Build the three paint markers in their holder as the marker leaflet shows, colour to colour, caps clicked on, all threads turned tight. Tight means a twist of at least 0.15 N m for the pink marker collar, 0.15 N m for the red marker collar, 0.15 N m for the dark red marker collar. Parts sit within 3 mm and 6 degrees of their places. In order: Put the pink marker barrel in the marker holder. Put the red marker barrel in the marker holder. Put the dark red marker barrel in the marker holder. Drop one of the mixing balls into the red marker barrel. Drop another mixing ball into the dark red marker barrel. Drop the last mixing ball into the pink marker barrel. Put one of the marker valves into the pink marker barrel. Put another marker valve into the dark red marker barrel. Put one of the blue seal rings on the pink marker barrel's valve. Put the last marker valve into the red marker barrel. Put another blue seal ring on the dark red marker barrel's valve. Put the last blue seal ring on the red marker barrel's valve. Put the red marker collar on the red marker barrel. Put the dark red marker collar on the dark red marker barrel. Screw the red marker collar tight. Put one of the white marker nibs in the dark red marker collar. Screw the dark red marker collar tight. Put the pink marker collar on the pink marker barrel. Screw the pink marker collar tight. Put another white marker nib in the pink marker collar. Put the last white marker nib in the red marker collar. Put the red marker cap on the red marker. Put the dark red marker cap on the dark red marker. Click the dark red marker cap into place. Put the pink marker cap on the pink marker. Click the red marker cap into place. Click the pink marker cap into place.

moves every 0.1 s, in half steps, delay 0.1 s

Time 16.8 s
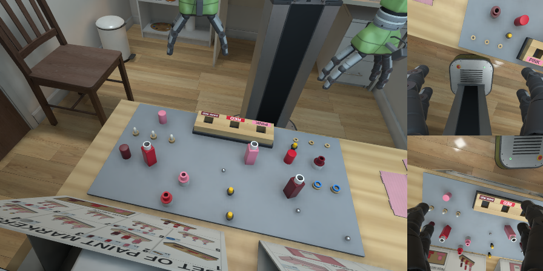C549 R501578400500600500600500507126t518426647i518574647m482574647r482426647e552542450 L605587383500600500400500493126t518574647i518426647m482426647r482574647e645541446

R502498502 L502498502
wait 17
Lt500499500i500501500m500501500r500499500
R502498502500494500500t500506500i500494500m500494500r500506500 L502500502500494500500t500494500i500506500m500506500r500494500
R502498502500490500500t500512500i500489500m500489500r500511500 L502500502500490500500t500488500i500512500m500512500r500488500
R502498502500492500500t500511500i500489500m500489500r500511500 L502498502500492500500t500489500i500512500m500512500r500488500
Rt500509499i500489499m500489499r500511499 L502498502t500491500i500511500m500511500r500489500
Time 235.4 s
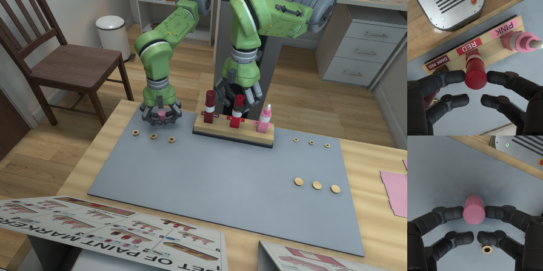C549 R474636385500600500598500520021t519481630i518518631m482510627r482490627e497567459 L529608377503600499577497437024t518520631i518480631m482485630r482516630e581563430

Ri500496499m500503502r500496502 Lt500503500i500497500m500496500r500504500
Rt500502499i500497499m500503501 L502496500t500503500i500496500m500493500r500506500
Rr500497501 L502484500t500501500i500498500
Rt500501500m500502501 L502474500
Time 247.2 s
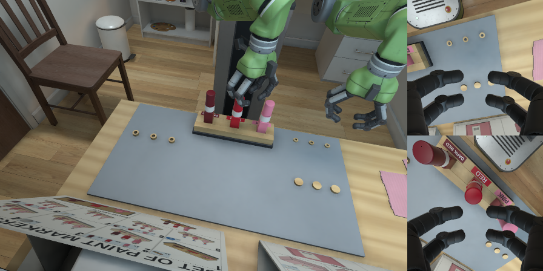C549 R533600374499600499585501553029t519477631i518522631m482522631r482478631e508558443 L596600356500600500590500456030t518523631i518477631m482477631r482523631e596557430

R366494513500498500500
R365494515500498502500
R365494515
R365494515502498502500
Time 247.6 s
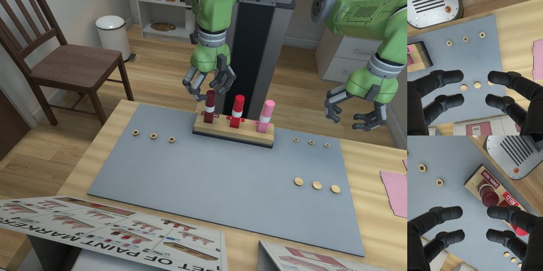C549 R506598377501600499584500554030t519477631i518523631m482523631r482477631e500557451 L596600356500600500590500456030t518523631i518477631m482477631r482523631e596557430

R372494514
R385498511500498502500
R418508508500498502500
R454518506
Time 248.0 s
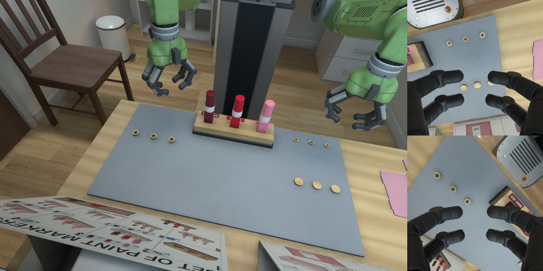C549 R481598379501600499583500555030t519477631i518523631m482523631r482477631e497555452 L596600356500600500590500456030t518523631i518477631m482477631r482523631e596557430

R483514502
R496504501
hold
hold
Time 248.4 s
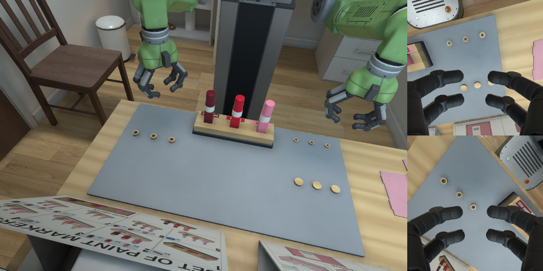C549 R477600380500600500583500556030t519477631i518523631m482523631r482477631e496556452 L596600356500600500590500456030t518523631i518477631m482477631r482523631e596557430

hold
hold
R502500500
hold
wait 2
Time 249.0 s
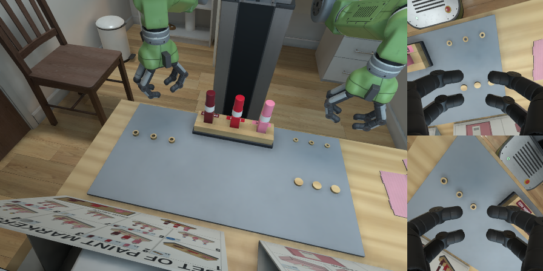C549 R477600380500600500583500556030t519477631i518523631m482523631r482477631e496556452 L596600356500600500590500456030t518523631i518477631m482477631r482523631e596557430

hold
hold
hold
hold
